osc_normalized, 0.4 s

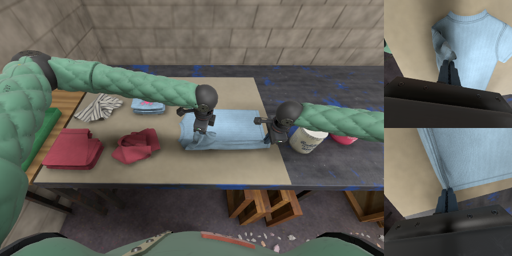R 561 -342 882, 12 0 -99, 99 -2 12, 3. L 572 -47 942, 12 -2 -99, 95 -28 12, 3. Base. Head 0 52. Camera 138 -4 1518, 62 0 -79, 0 -100 0

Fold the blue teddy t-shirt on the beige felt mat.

[0.101, -0.010, -0.050, 0.003, 0.061, 0.002, 0.90, 0.296, -0.017, -0.115, 0.020, 0.056, -0.160, 0.90, 0.000, 0.000, 0.000, 0.000, 0.000]
